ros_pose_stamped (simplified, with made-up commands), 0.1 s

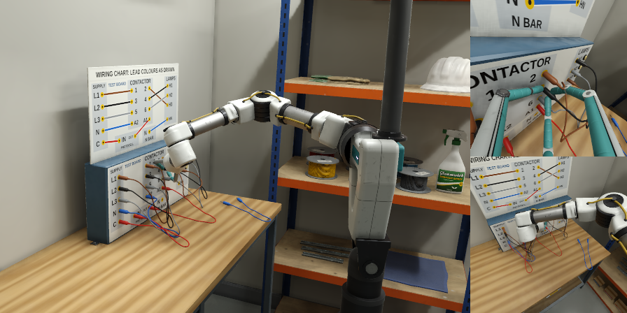R 703 -466 1033, 38 -82 -42, -92 -28 -27, 15, tips 0 -20 200, 10 5 196, -10 4 196. Base. Camera 269 1229 1525, 10 -97 -24, -99 -11 5
pose: {position: {x: 0.7034, y: -0.4662, z: 1.0331}, orientation: {x: 0.633, y: -0.558, z: 0.491, w: 0.219}}
gripper: {position: 0.0151}
thumb: {thumb_x: 0.0000, thumb_y: -0.0198, thumb_z: 0.2000}
index: {index_x: 0.0098, index_y: 0.0052, index_z: 0.1964}
middle: {middle_x: -0.0102, middle_y: 0.0040, middle_z: 0.1962}
base: {forward: 0.0000, left: 0.0000, turn_left: 0.000}

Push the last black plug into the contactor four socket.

pose: {position: {x: 0.7046, y: -0.4651, z: 1.0334}, orientation: {x: 0.634, y: -0.556, z: 0.491, w: 0.220}}
gripper: {position: 0.0160}
thumb: {thumb_x: 0.0000, thumb_y: -0.0218, thumb_z: 0.2000}
index: {index_x: 0.0208, index_y: 0.0122, index_z: 0.2004}
middle: {middle_x: -0.0202, middle_y: 0.0120, middle_z: 0.2002}
base: {forward: -0.0001, left: -0.0001, turn_left: 0.000}
